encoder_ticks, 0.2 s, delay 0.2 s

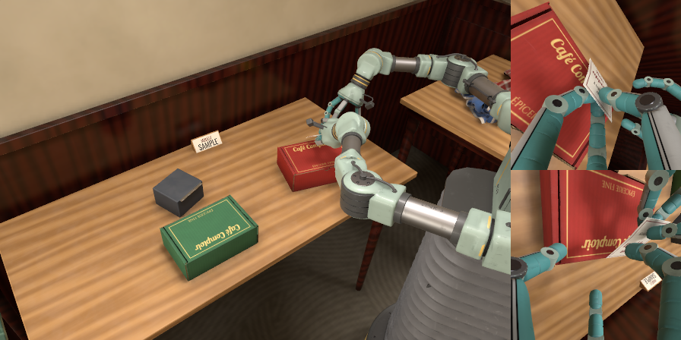R joints 81 59 -79 80 -95 79 153, 592 -330 929, 27 49 -83, 87 24 43, 76, tips 0 -46 147, 40 23 146, -40 23 146. L joints 85 -3 -92 75 -139 54 27, 609 -233 936, 48 -57 -67, 43 -51 75, 0, tips 0 12 145, 6 0 146, -5 0 146. Torso joints 324. Base. Camera 345 884 1796, 31 -68 -67, -91 -42 0
2967,2718,1151,2964,970,2943,3794,76,0,-46,147,40,23,146,-40,23,146,3010,2014,1003,2896,469,2661,2352,0,0,12,145,6,0,146,-5,0,146,324,0,0,2048

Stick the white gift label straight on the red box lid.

2969,2703,1149,2952,969,2945,3791,77,0,-47,147,41,23,146,-40,23,146,2997,2023,998,2907,450,2660,2367,2,0,6,142,-8,5,137,10,6,137,324,0,0,2048
